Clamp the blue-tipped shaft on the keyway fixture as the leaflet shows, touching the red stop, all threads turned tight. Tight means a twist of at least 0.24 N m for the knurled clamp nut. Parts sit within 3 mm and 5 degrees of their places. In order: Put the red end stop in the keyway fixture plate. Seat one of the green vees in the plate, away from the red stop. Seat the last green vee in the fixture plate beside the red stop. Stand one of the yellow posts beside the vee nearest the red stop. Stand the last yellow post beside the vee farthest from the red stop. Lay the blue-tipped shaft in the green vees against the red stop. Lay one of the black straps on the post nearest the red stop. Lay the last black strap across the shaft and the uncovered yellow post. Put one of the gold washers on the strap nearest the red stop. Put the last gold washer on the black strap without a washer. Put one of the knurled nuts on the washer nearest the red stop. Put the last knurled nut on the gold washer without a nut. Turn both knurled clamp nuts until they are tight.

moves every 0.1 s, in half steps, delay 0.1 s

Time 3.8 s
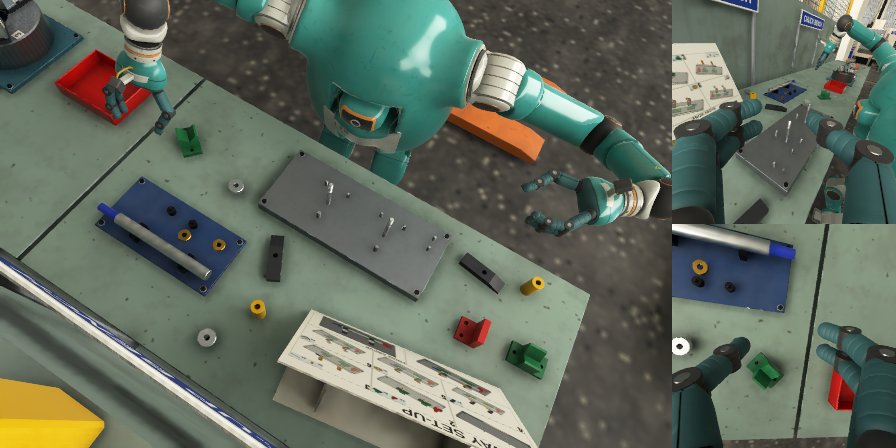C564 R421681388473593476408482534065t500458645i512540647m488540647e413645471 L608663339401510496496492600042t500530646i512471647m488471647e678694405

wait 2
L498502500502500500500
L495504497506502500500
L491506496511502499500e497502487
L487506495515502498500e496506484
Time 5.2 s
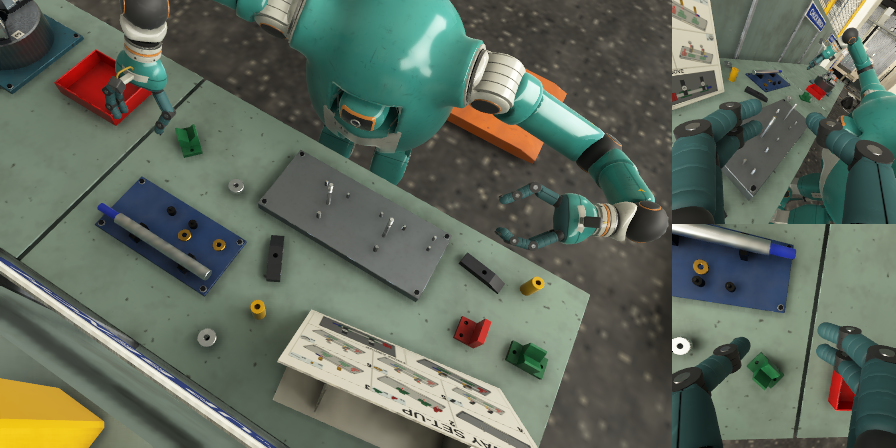C564 R422681388473593476408482534065t500458645i512540647m488540647e413645471 L596670335402516509499447585042t500530646i512471647m488471647e675696391

L456520487543502484500e487496455
L455522489546502481500e485494453
L454524488549500478500e483494452
L454524488550498476500e482488450
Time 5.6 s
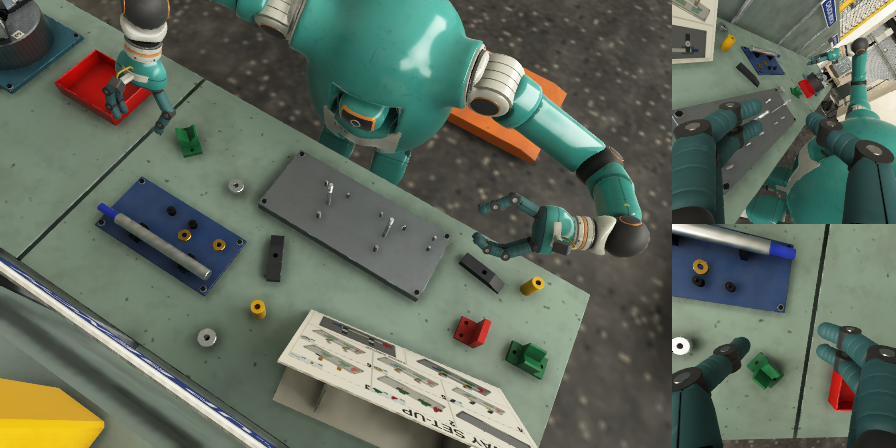C564 R421681388473593475408482534065t500458645i512540647m488540647e413645471 L586675332405525518492422563042t500530646i512471647m488471647e672695381

L454524488548496473500e481484452
L453526490549494469500e481482452
L455526490550490467500e480480451
L457528489551486464500e479478453
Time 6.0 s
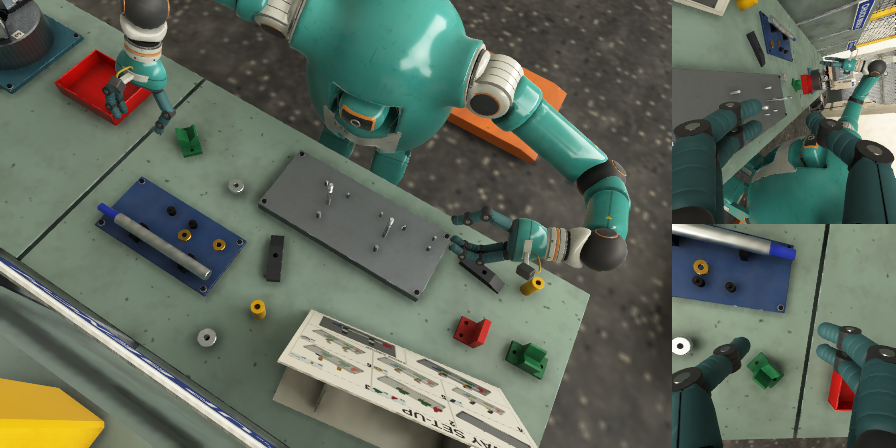C564 R421681388473593476408482534065t500458645i512540647m488540647e413645471 L576681330410537525471409530042t500530646i512471647m488471647e668691371

L460526488549484461500e479472453
L464526489548480459500e480468458
L468528488546474458500e479466460
L473526485544470456500e482462464
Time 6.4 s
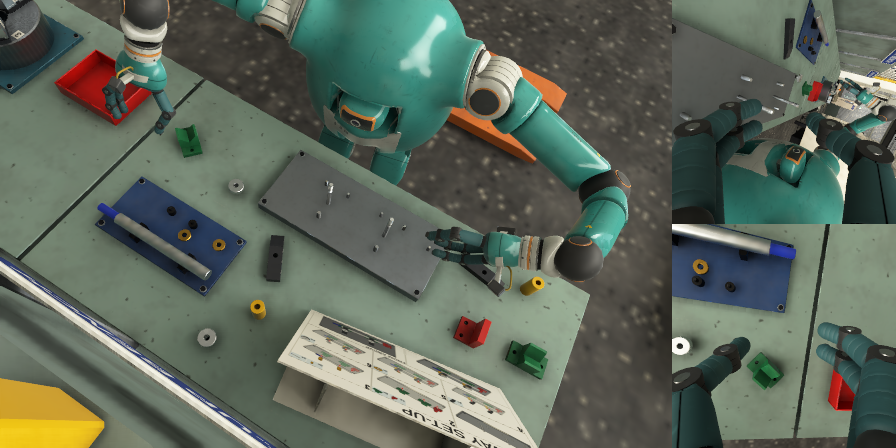C564 R421681388473593475408482534065t500458645i512540647m488540647e413645471 L569687327419552528444418492042t500530646i512471647m488471647e663685361

L480526482543466455500e482462466
L485522480538462456500e481460468
L491524479536458456500e484458473
L496522476534454457500
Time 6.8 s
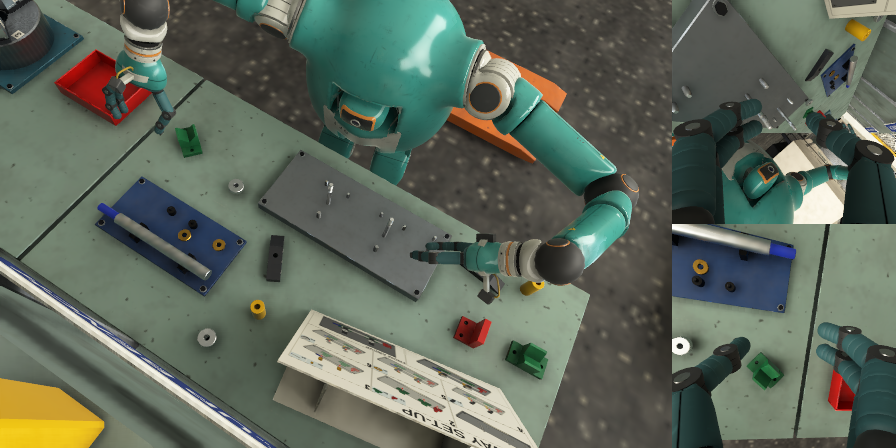C564 R421681388473593476408482534065t500458645i512540647m488540647e413645471 L566693323431568526429447453042t500530646i512471647m488471647e659677354

L501520473531450459500
L507518471527446459500
L514514469525444461500e489452487
L519510468522442464500e494450492
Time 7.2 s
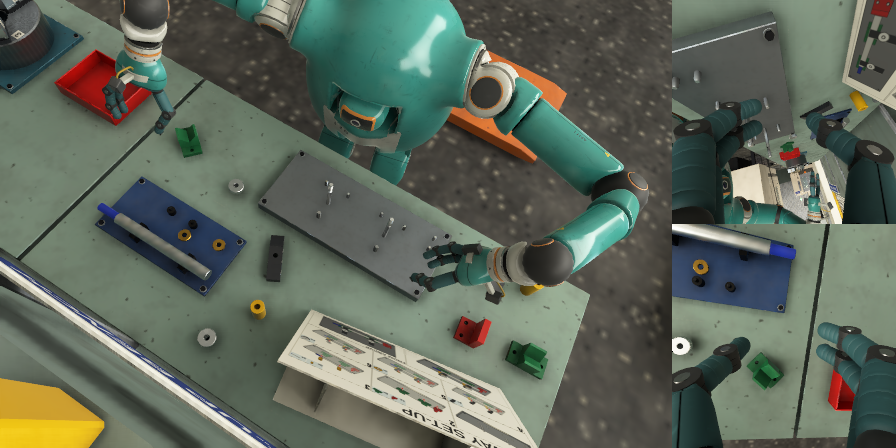C564 R421681388473593475408482534065t500458645i512540647m488540647e413645471 L568697316445582518444480420042t500530646i512471647m488471647e657667351

L523508467519440468500e497456497
L525508467516438471500e498464500
L529502466513438472500e498458501
L533502467513438474500e498462501
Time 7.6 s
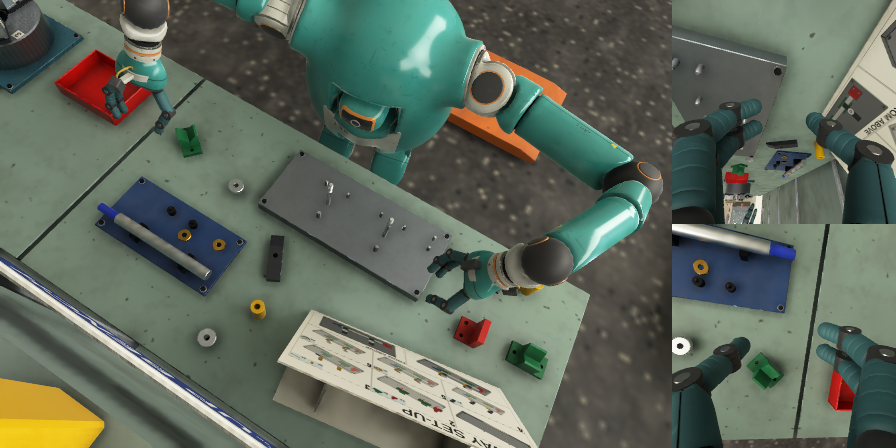C564 R421681388473593475408482534065t500458645i512540647m488540647e413645471 L574699309459591507483500401042t500530646i512471647m488471647e656659350

L536496466510440478500e500468502
L537502470507440481500e498472508
L539494471504440485500e502470509
L538494473503444486500e504476509
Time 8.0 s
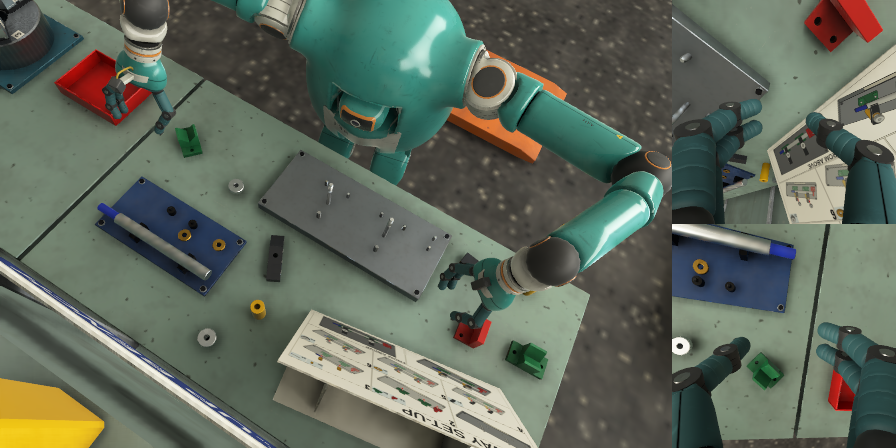C564 R421681388473593475408482534065t500458645i512540647m488540647e413645471 L582698302471596496528505404042t500530646i512471647m488471647e656652351

L539494475503446488500e502474509
L537494477502448490500e502476509
L535494478500452492500e504482509
L534494482500456494500e504484509
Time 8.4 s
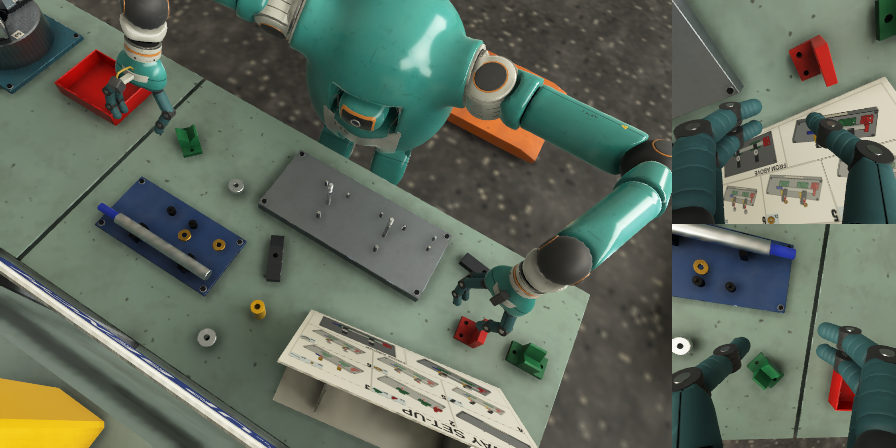C564 R421681388473593476408482534065t500458645i512540647m488540647e413645471 L590697297481597489562503422042t500530646i512471647m488471647e656647353

L533492484499460496500e507486512
L528494487499466496500e504492507
L526496488499470496500e501492504
L521496491499474498500e502490507
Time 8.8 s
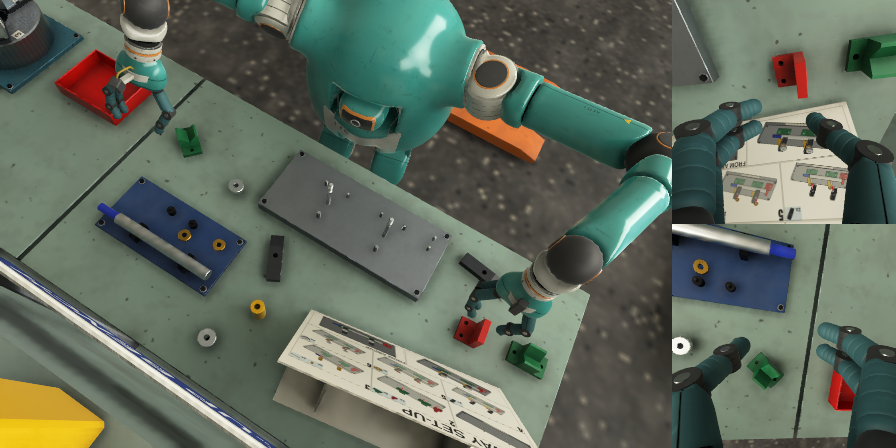C564 R422681388473593475408482534065t500458645i512540647m488540647e413645471 L597695294487598484581501441042t500530646i512471647m488471647e657645355

L518496492500478500500e504492507
L514496493500482500500
L512498495498486500500
L507502498
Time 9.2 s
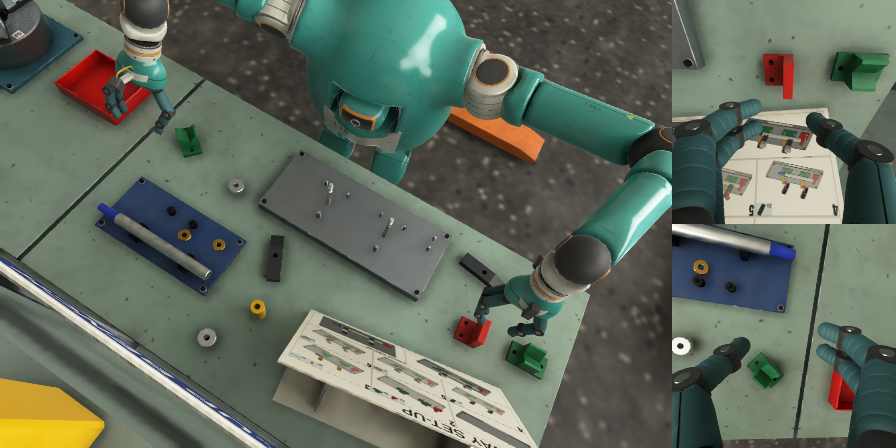C564 R422681388473593475408482534065t500458645i512540647m488540647e413645471 L600694293490598482588500453042t500530646i512471647m488471647e658644356

L502500499500496500500
hold
L500500500
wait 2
L500506502497500497500
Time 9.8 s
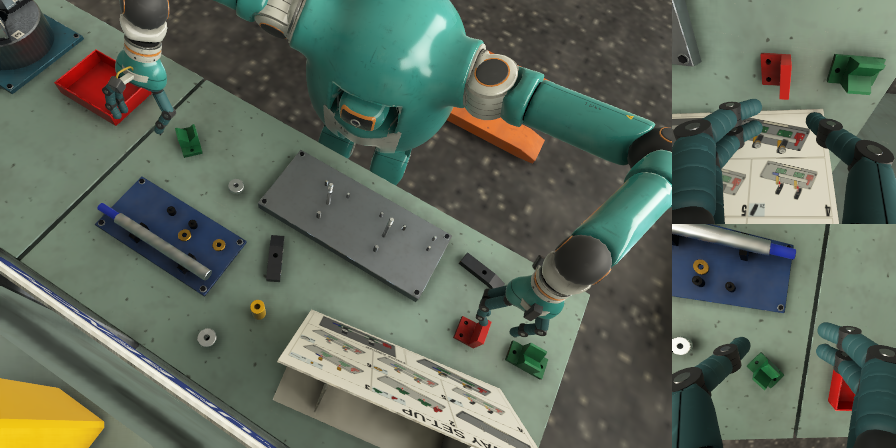C564 R421681388473593475408482534065t500458645i512540647m488540647e413645471 L601694292490598481589500455042t500530646i512471647m488471647e658644356

L500516502491500496500
L500532502491500496500
L501548502498500500500
L502550500506502501500
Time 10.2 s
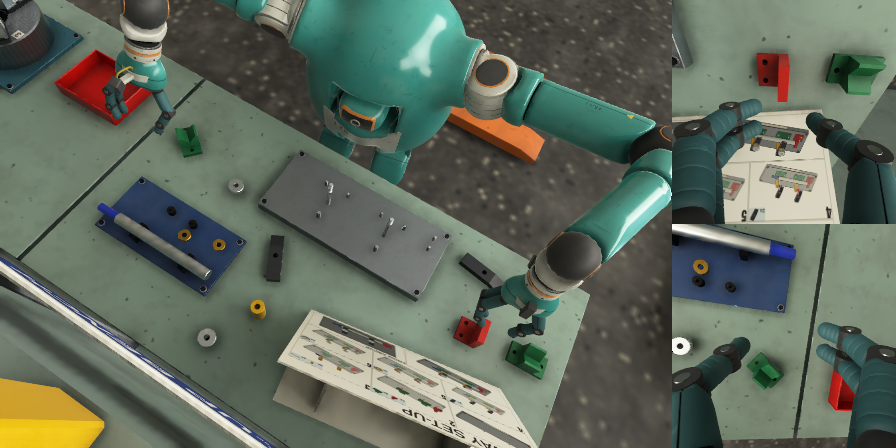C564 R421681388473593475408482534065t500458645i512540647m488540647e413645471 L601699293493597477589496455042t500530646i512471647m488471647e659644357

L500542498507502504500
L499524498505500503500
L500510500504500501500
hold
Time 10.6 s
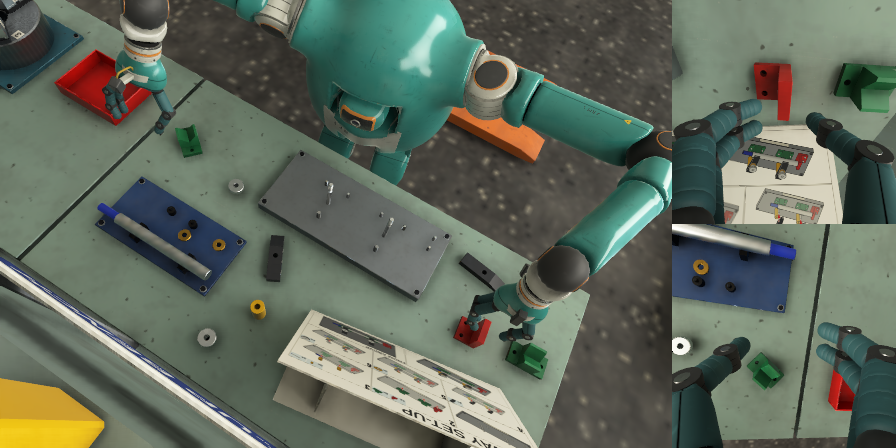C564 R422681388473593475408482534065t500458645i512540647m488540647e413645471 L601707292491598481589499454042t500530646i512471647m488471647e659646356

hold
L500504500t500499500i500502500m500502500
L498524501t500494500i500506500m500506500
L497544503500498502500
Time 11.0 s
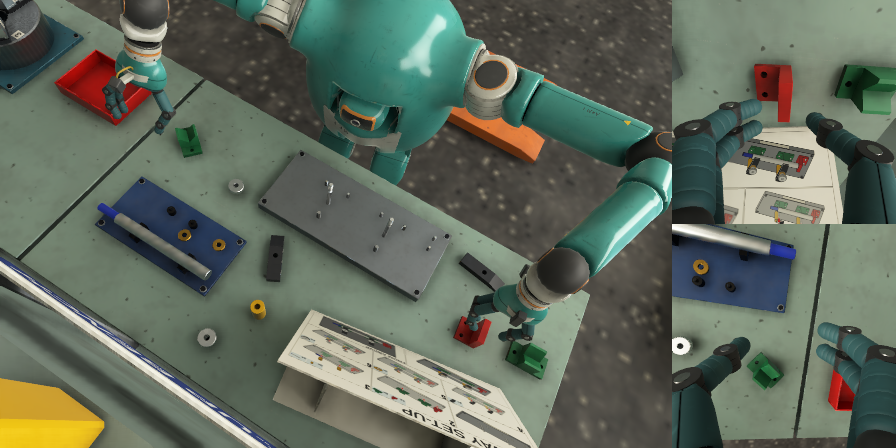C564 R421681388473593475408482534065t500458645i512540647m488540647e413645471 L601708292491598482589500454041t500530646i512472647m488472647e659646356

L498550501t500494500i500506500m500506500
L500544500t500494500i500506500m500506500
L500526500t500494500i500506500m500506500
L500508500t500494500i500506500m500506500
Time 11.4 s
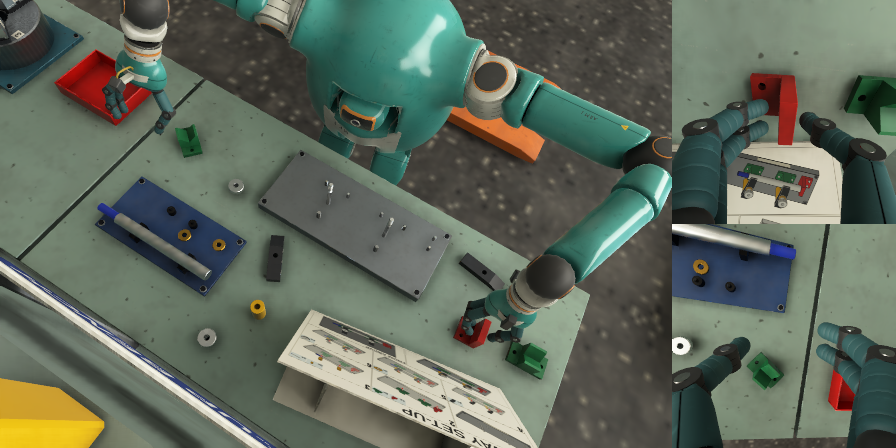C564 R422681388473593475408482534065t500458645i512540647m488540647e413645471 L601718293490598482589500455026t500522646i512479647m488479647e659649355

L500500500t500494500i500506500m500506500
Lt500494500i500506500m500506500
Lt500500499i500506500m500506500
Lt500501499i500506499m500506499
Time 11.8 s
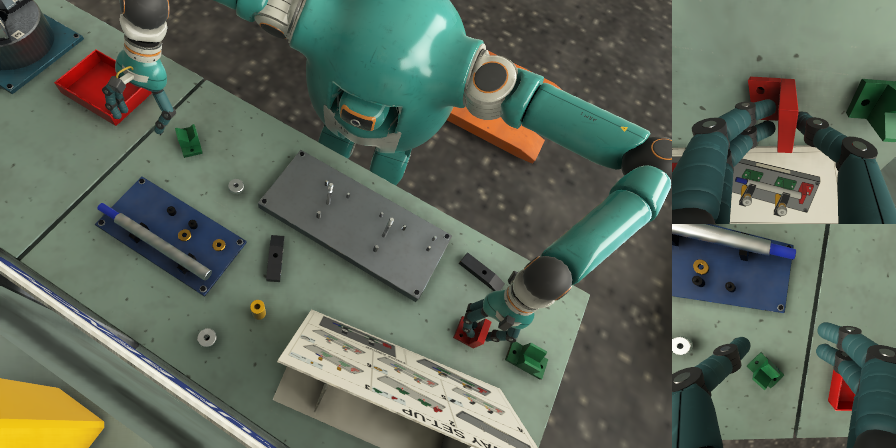C564 R422681388473593475408482534065t500458645i512540647m488540647e413645471 L601718293490598481589500455013t500516646i512486647m488486647e659649355

Lt500493498i500505498m500505498
Lt500479491i500513494m500513494
Lt500468483i500521489m500521489
Lt500466480i500525487m500525487
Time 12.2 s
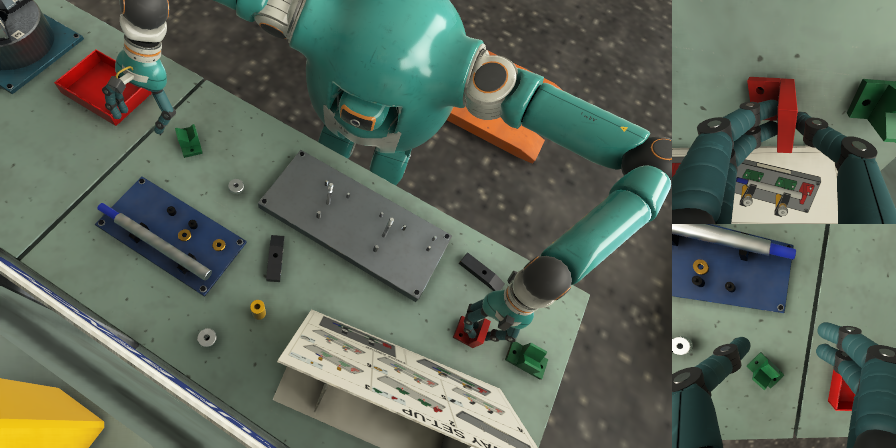C564 R421681388473593475408482534065t500458645i512540647m488540647e413645471 L601718293490598481589500455009t500515645i512488647m488488647e659649355

hold
Li500525487m500525487
L500494500500502500500t500468481
L500472502500506498500
L497446503499512496500
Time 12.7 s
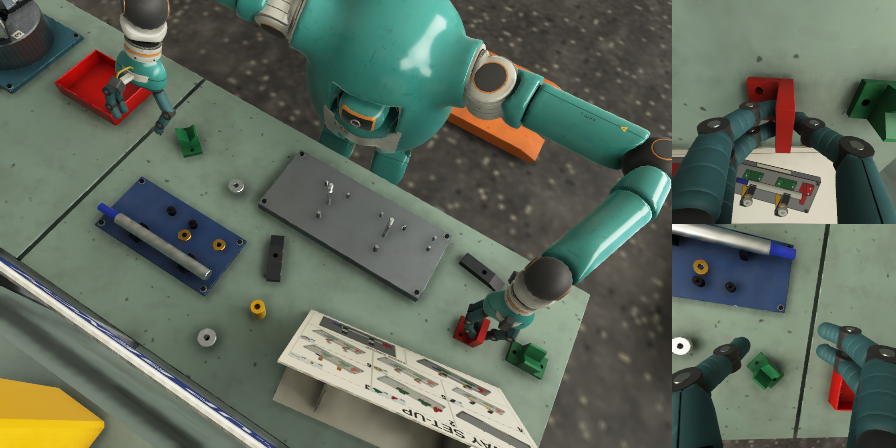C564 R422681388473593475408482534065t500458645i512540647m488540647e413645471 L601716293491598482588500453008t500513645i512488647m488488646e659648355

L493434511496528493500
L488436522495546486500
L484448531492554483500
L483460535488554482500
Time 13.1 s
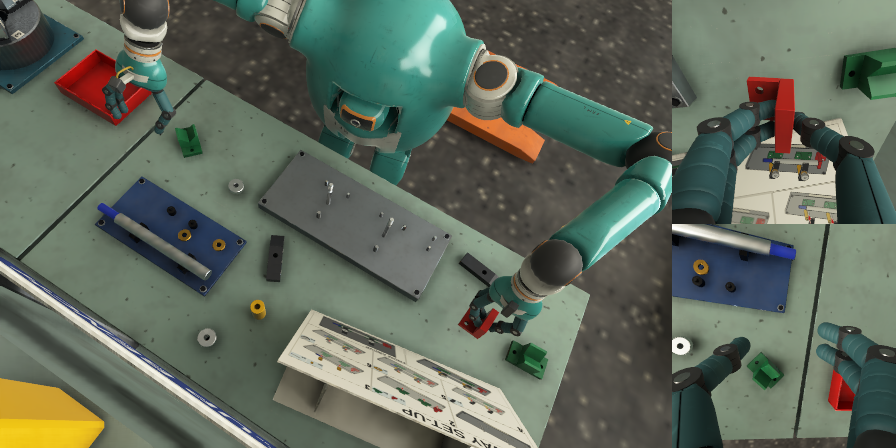C564 R422681388473593475408482534065t500458645i512540647m488540647e413645471 L598704297494598481571491430008t500513645i512488647m488488646e659645356

L483470535484554481500
L483474535482552483500
L483478535480552482500
L485482535478552482500
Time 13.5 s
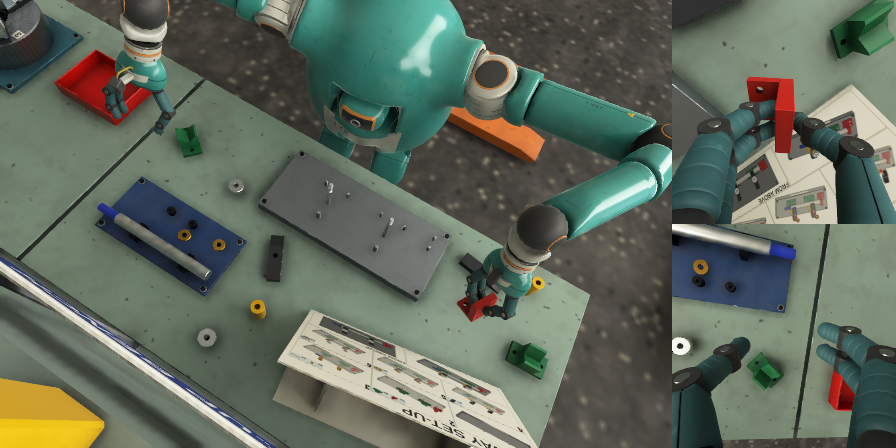C564 R422681388473593475408482534065t500458645i512540647m488540647e413645471 L595698304498595469536472411008t500513645i512488647m488488646e660643359

L485484535484552481500
L485484535490552481500
L483486533497554481500
L483488533499556481500
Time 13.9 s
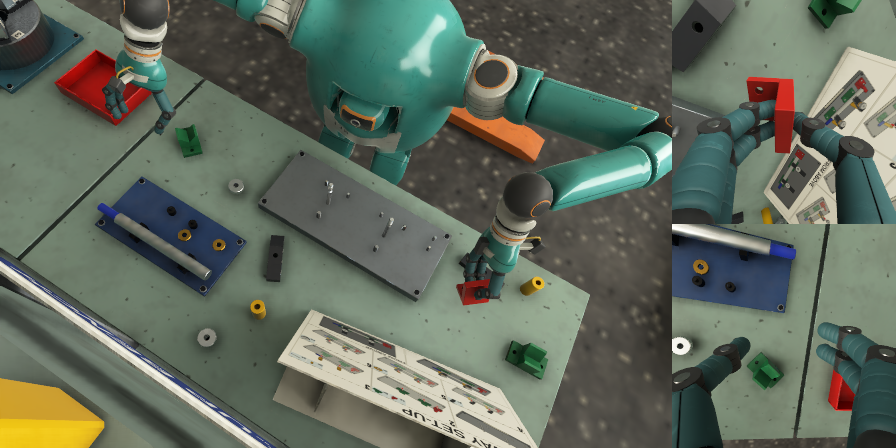C564 R422681388473593475408482534065t500458645i512540647m488540647e413645471 L591695311497593462495462408008t500513645i512488647m488488646e661642361

L483488535501556482500
L485488535499556481500e497490503
L483490535499556481500t500469481i500526486m500526486
L483492533499556481500
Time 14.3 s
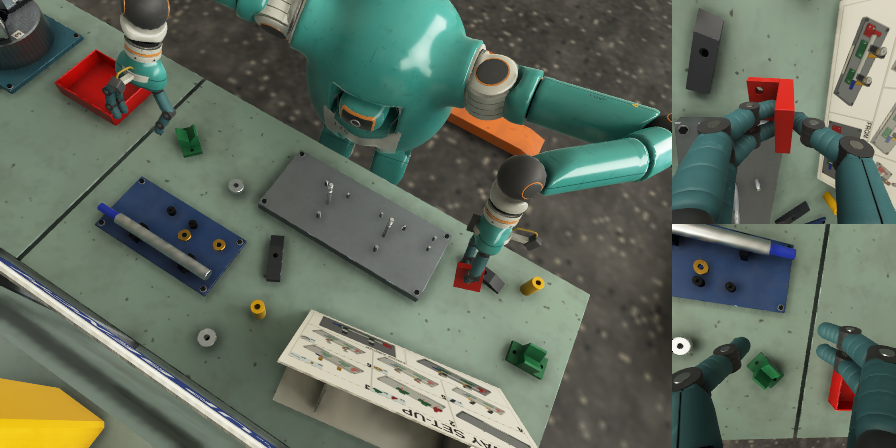C564 R422681388473593475408482534065t500458645i512540647m488540647e413645471 L587693318495593463453466419008t500513645i512488647m488488646e661640362

L483494533499556481500
L485494533499556481500
L485494535499556481500
L483496535501556482500
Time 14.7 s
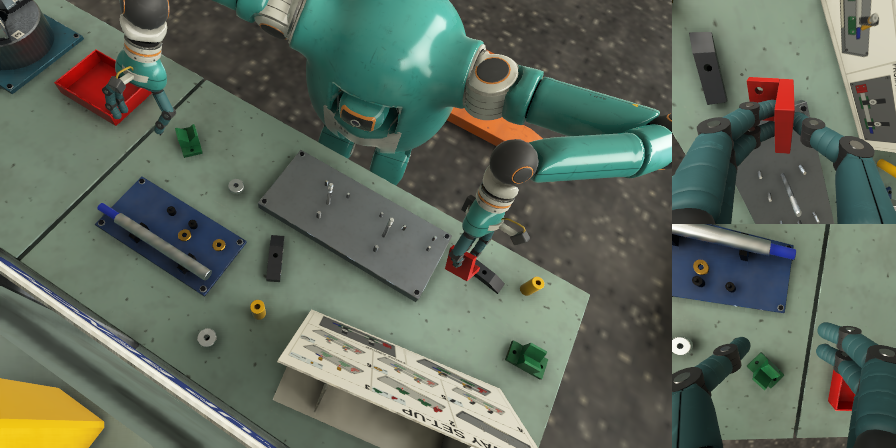C564 R422681388473593475408482534065t500458645i512540647m488540647e413645471 L584693325494593465420474446008t500513645i512488647m488488646e660640361

L483498533507552481500
L484498531515550481500
L484500529525548482500
L485502527530548481500e468504463
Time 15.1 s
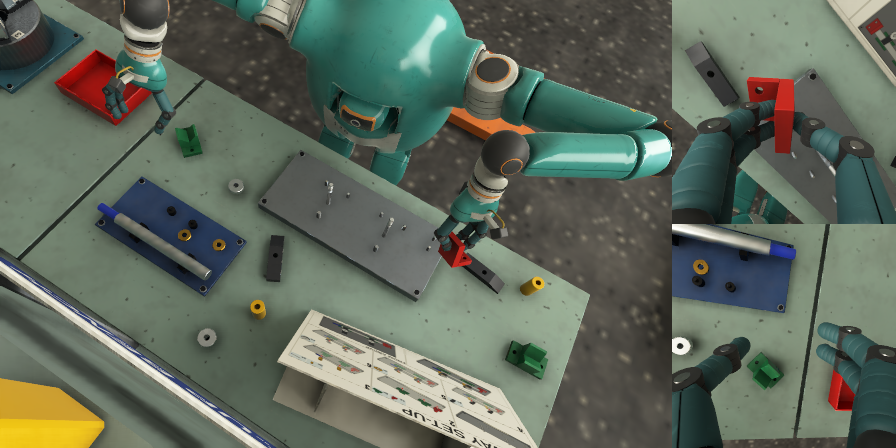C564 R422681388473593475408482534065t500458645i512540647m488540647e413645471 L580693332495597478403490478008t500513645i512488647m488488646e656641355

L483502527532548481500e461502459
L482504528531546483500e459506458
L482510530533548486500e459514458
L481516532532548490500e458516462
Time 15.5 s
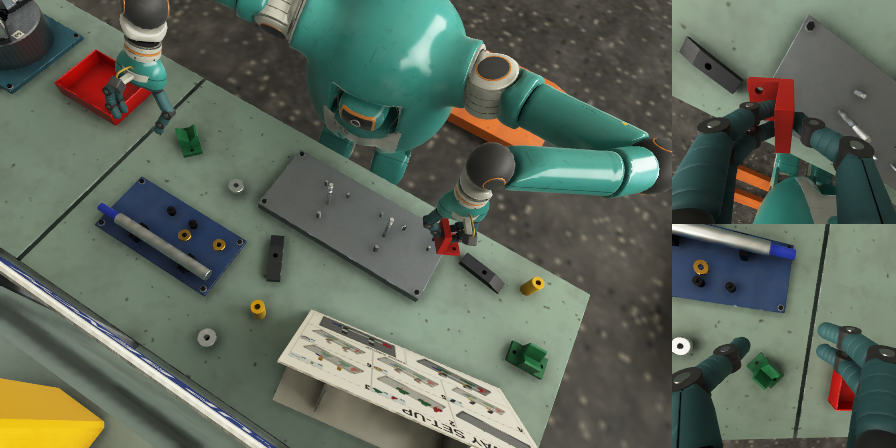C564 R421681388473593475408482534065t500458645i512540647m488540647e413645471 L576695339504600502401503513008t500513645i512488647m488488646e648643346

L482524530527548492500e463520466
L484530529522548495500e468522471
L489534520517538498500e478518480
L493532511510528501500
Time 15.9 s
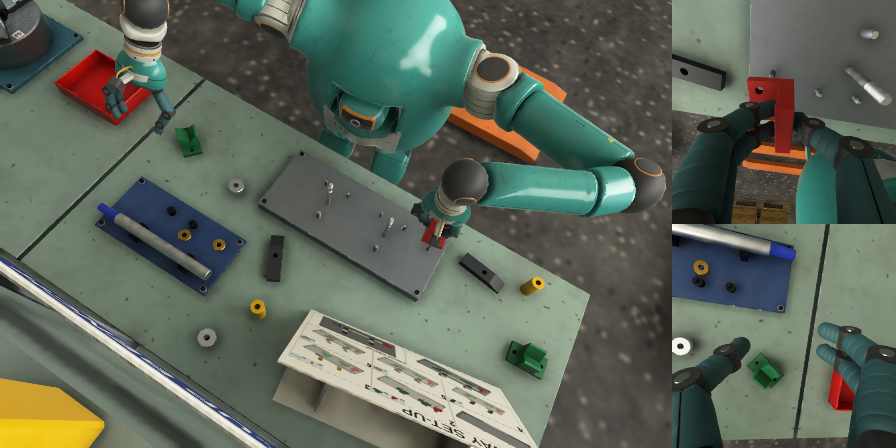C564 R421682388473593476408482534065t500458645i512540647m488540647e413645471 L573702345511598517411502546008t500513645i512488647m488488646e641647340

L497516503504516501500
hold
hold
hold
L500500502496500499500
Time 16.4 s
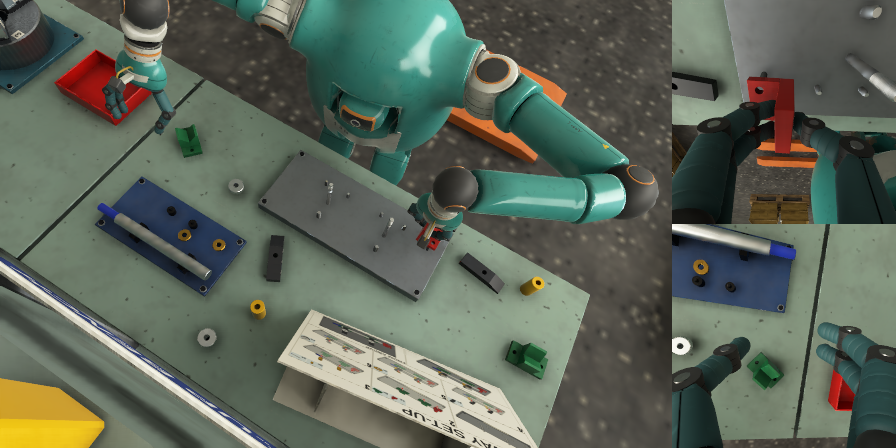C564 R421681388473593475408482534065t500458645i512540647m488540647e413645471 L573704346512598518414501552008t500513645i512488647m488488646e640648339

L498504501490500498500
L498506501490500498500
L498508500
L500510500
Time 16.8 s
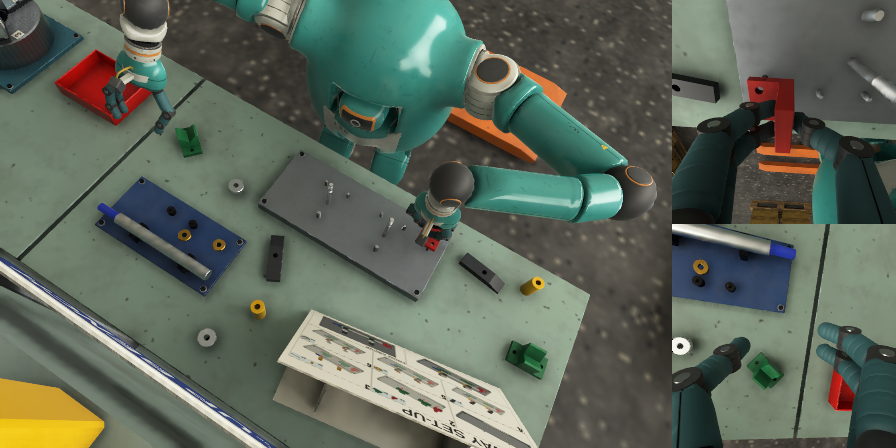C564 R421681388473593475408482534065t500458645i512540647m488540647e413645471 L572706346513598513415505552008t500513645i512488647m488488646e639649339

L500510500
L500508500
L500508500
L500508500
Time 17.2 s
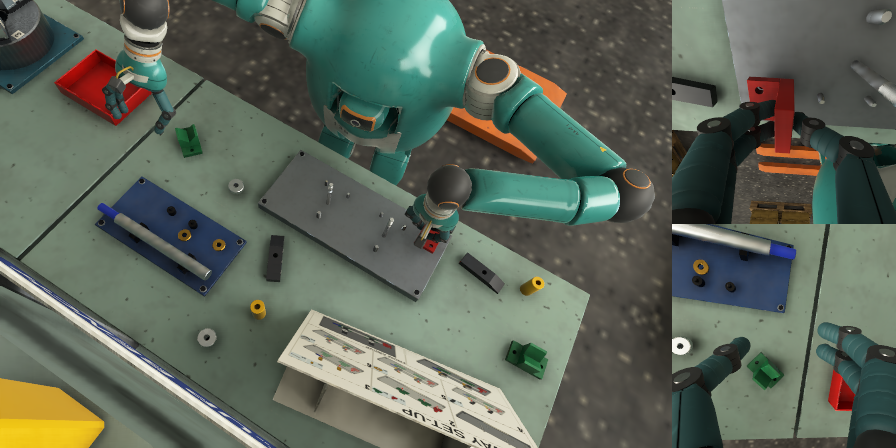C564 R421681388473593475408482534065t500458645i512540647m488540647e413645471 L573708346513598513415505552008t500513645i512488647m488488646e639650339

L500508502
L500508502
L500508500
L500508500
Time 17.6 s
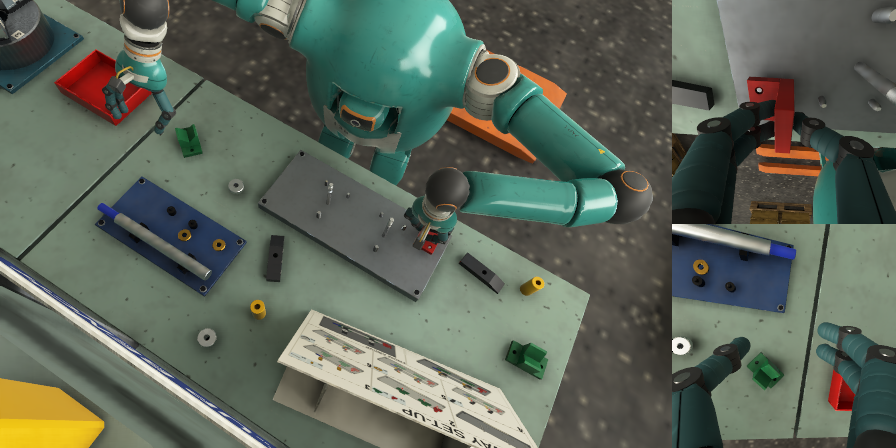C564 R421681388473593475408482534065t500458645i512540647m488540647e413645471 L573711346513598513415505552008t500513645i512488647m488488646e639651338

L500508500
L500506500
hold
Lt500470482i500527485
hold
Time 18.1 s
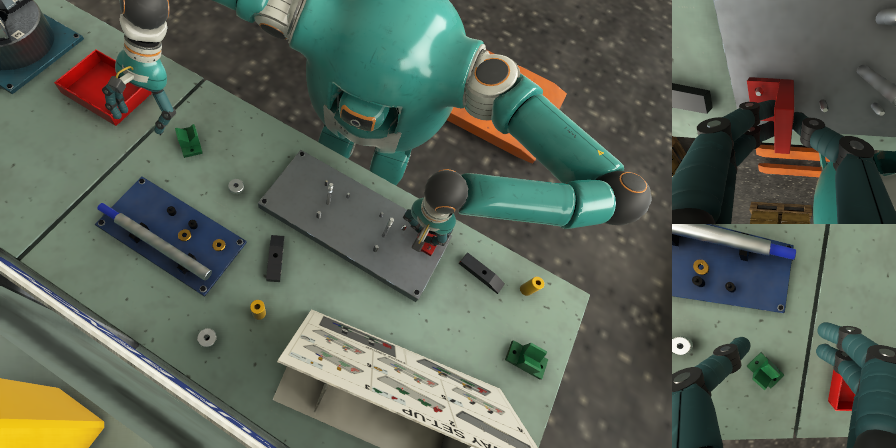C564 R421681388473593475408482534065t500458645i512540647m488540647e413645471 L573712346513598513415505552008t500513645i512488647m488488646e639652338

hold
L500498500
hold
hold
hold
L500498500
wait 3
L500500500t500478489i500520490m500519491
Lt500493498i500506498m500506498
Lt500501500i500499500m500499500
Lt500502500i500498500m500498500
Lt500503500i500497500m500497500
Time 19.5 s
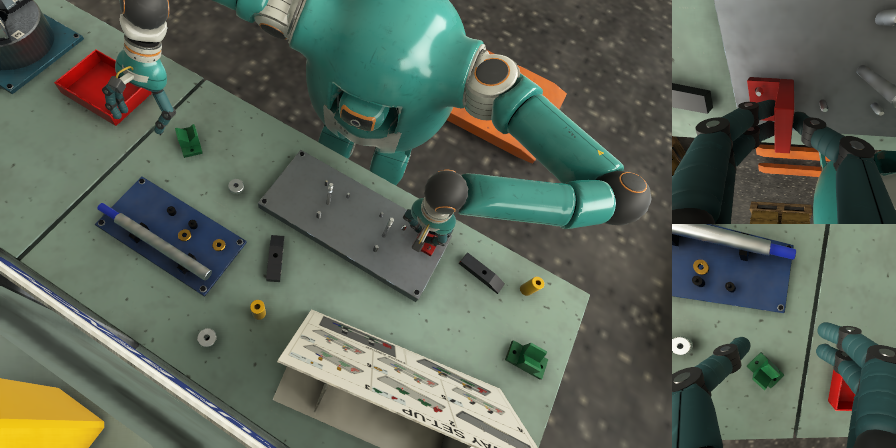C564 R421681388473593475408482534065t500458645i512540647m488540647e413645471 L572712346513598513415505552013t500516645i512486647m488486647e639652338

Lt500504500i500495500m500495500
Lt500514500i500487500m500487500
Lt500521500i500480500m500480500
Lt500521500i500479500m500479500
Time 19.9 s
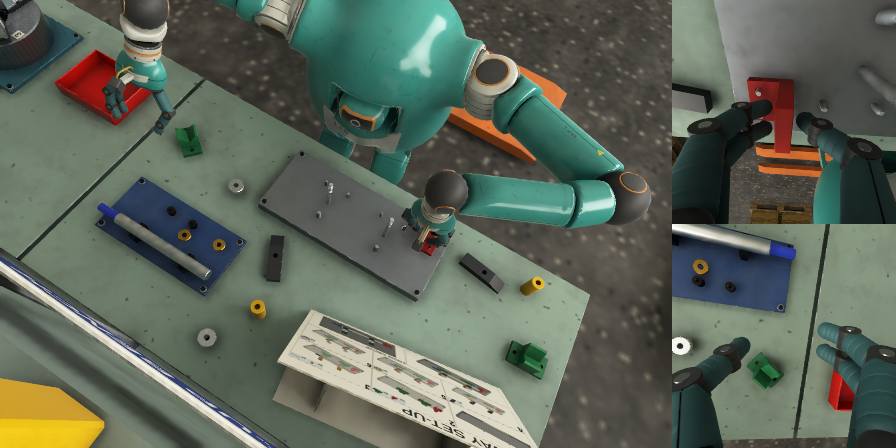C564 R421681388473593475408482534065t500458645i512540647m488540647e413645471 L573712346513598513415505552036t500528646i512475647m488475647e639652338

Lt500513500
Li500492499
hold
hold
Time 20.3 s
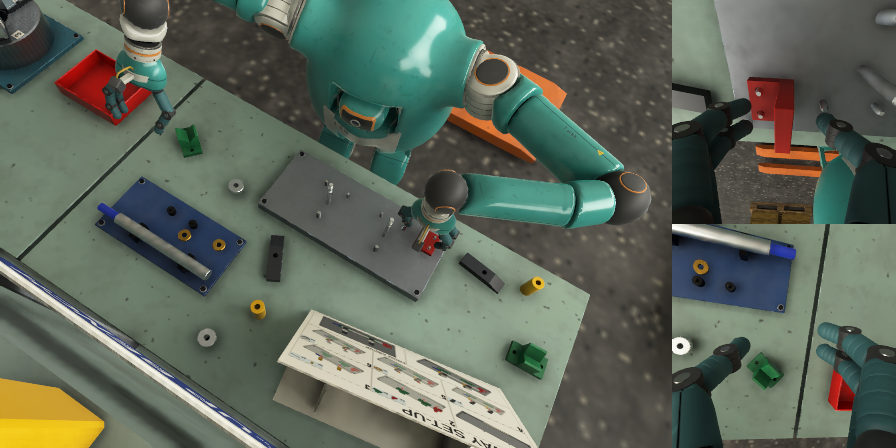C564 R421681388473593475408482534065t500458645i512540647m488540647e413645471 L573712346513598513415505552063t500541646i512460646m488461647e639652338

hold
L500494500
L500472500
L505446497498500500500
L520426478493500502500
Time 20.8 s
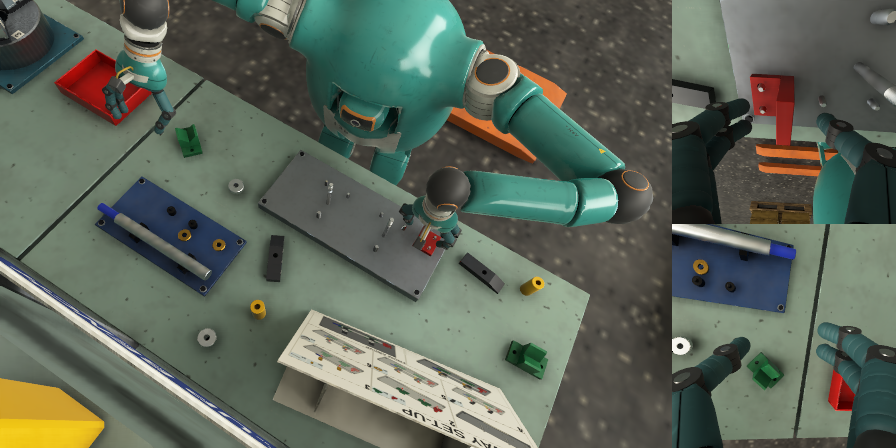C564 R421681388473593475408482534065t500458645i512540647m488540647e413645471 L573706345513598512415505552063t500541646i512460646m488461647e640649339

L536422456483500508500
L551440437469502515500
L559466433456502520500
L555482438447502519500
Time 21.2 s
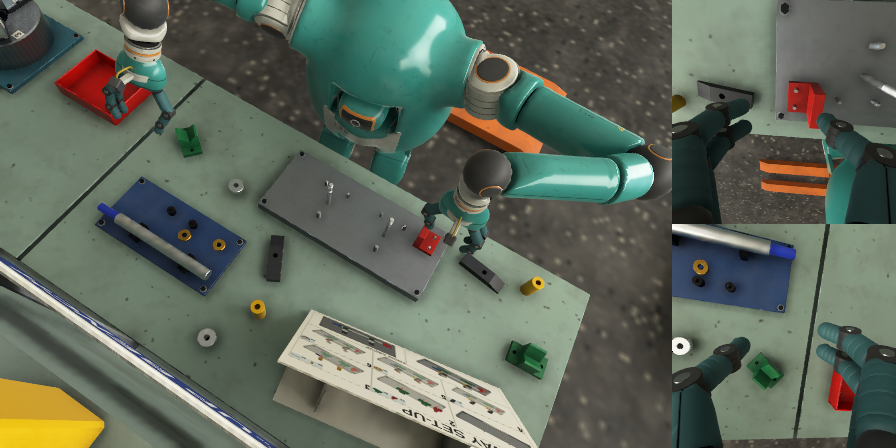C564 R421681388473593475408482534065t500458645i512540647m488540647e413645471 L583693333503600491414508551063t500541646i512460646m488460647e654643352

L550490443449500514500
L555496432464500505500
L565500416480498499500
L569504408489496495500
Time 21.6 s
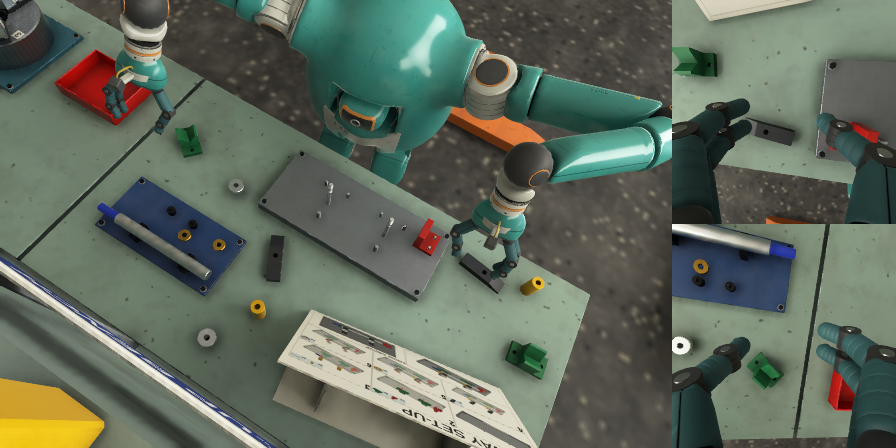C564 R421681389473593475408482534065t500458645i512540647m488540647e413645471 L595692318499593464414517548064t500541646i512460646m488460647e665639368

L572508407496496493500
L572514407506498491500
L569518408518498494500
L558520418532498498500
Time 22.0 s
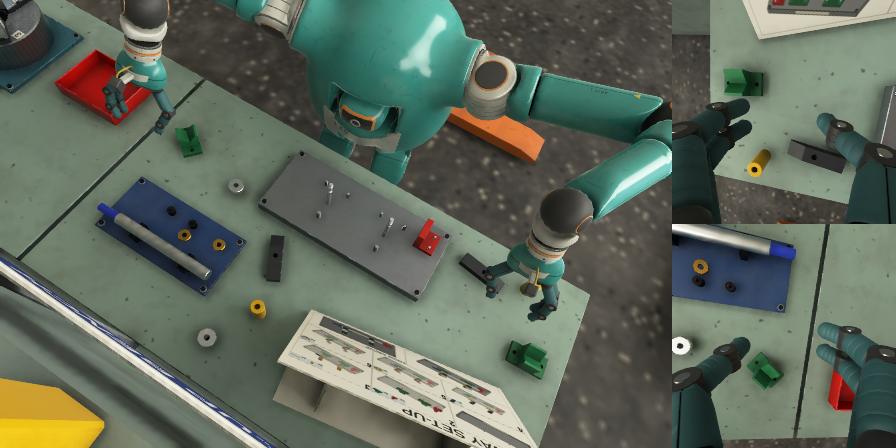C564 R421681388473593475408482534065t500458645i512540647m488540647e413645471 L611694298504595468414519547064t500541646i512460646m488460647e664641366

L552524425543498501500e456524429
L552538427541498502500e453530428
L552548425532498504500
L543556445519500505500
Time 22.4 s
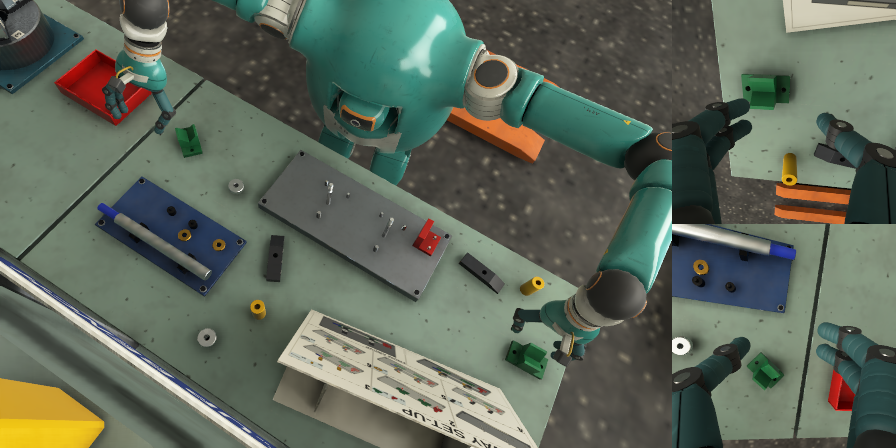C564 R421681388473593475408482534065t500458645i512540647m488540647e413645471 L623702283502600497413503549064t500541646i512460646m488460647e655648352

L527552468
L512532487
L503512497498498500500
hold
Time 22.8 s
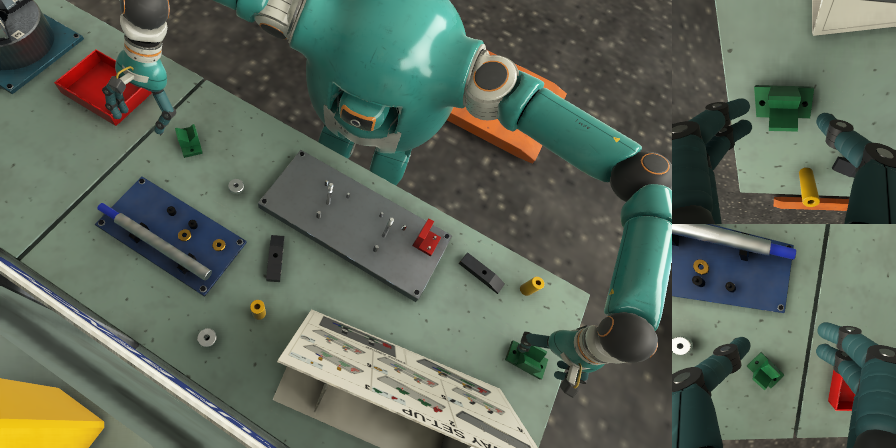C564 R422681388473593475408482534065t500458645i512540647m488540647e413645471 L627709279500600500413500549064t500541646i512460646m488460647e653651349

hold
L501522502500498500500t500497500i500503500m500503500
L503544505500496500500t500495500i500505500m500505500
L503552505t500495500
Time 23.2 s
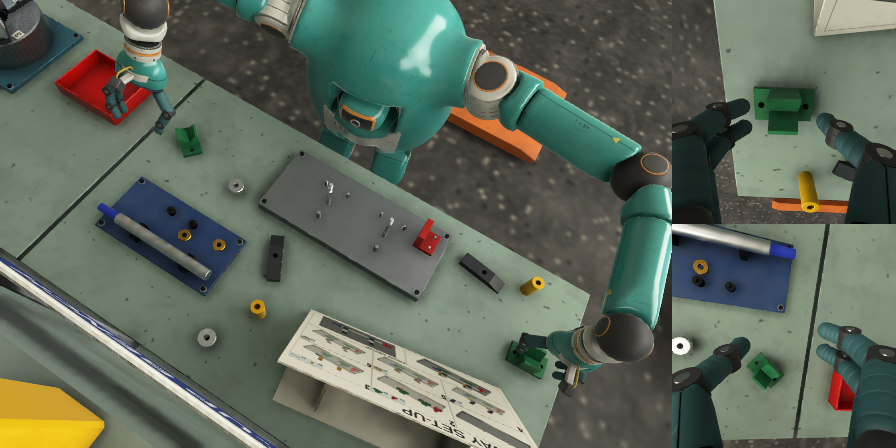C564 R421681388473593475408482534065t500458645i512540647m488540647e413645471 L627714279500600500412500547059t500539646i512462646m488462647e653652349

L501542502t500495500i500505500m500505500
L500526502t500495500i500505500m500505500
L500510500t500495500i500505500m500505500
Lt500495500i500505500m500506500
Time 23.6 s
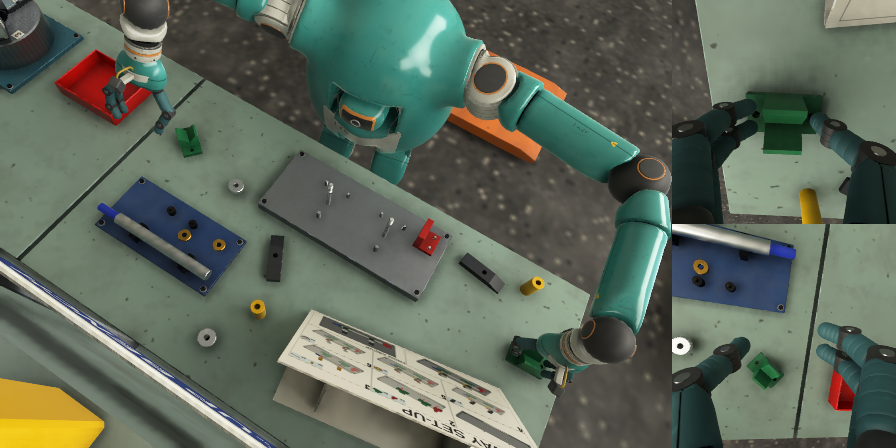C564 R421681388473593475408482534065t500458645i512540647m488540647e413645471 L627720280500600500412500547048t500533646i512467646m488468647e654654349

Lt500495500i500505500m500506500
Lt500494500i500505500m500506500
Lt500494500i500505500m500506500
Lt500494500i500505500m500506500
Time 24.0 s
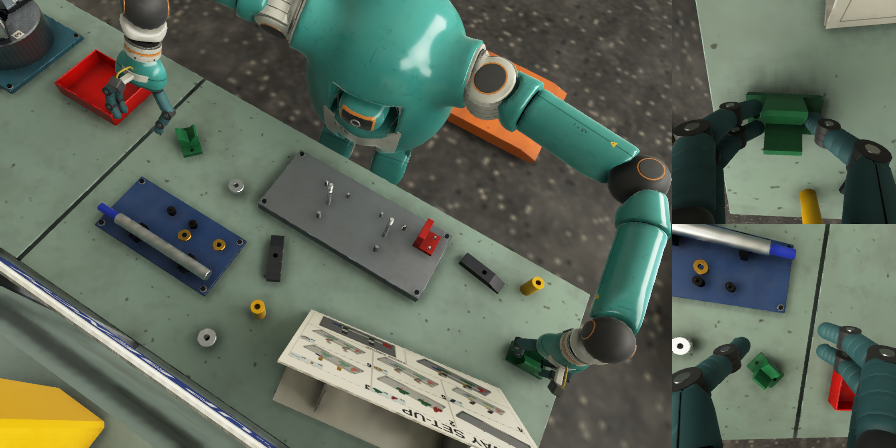C564 R421681388473593475408482534065t500458645i512540647m488540647e413645471 L627720280500600500412500547036t500526646i512473646m488475647e654654349

Lt500499500i500505500m500506500
Li500505500m500501499
Lt500492498i500504499m500507498
Lt500477491i500513495m500516494
Lt500466484i500522491m500526490
L500494500t500465482i500525490m500528489
L500470500i500525490m500528488
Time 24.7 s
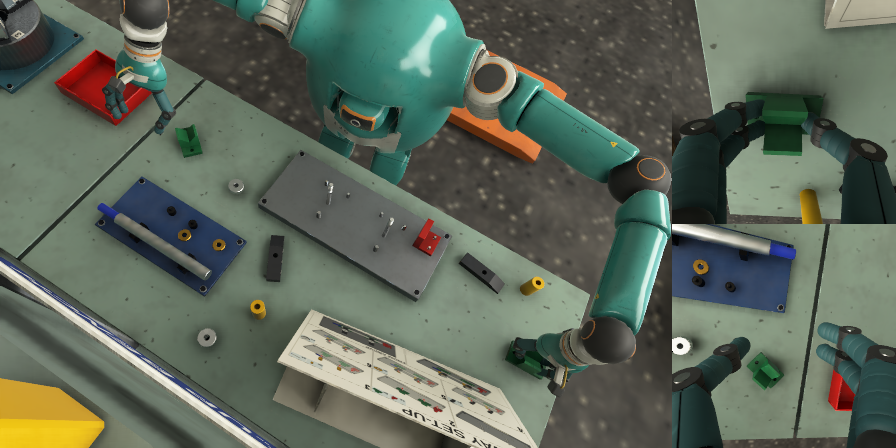C564 R421681388473593475408482534065t500458645i512540647m488540647e413645471 L627720280500600500412500547030t500523645i512477646m488477647e654654349

L497438503
L484408512498500500500
L470392527496500499500
L454394544490500498500
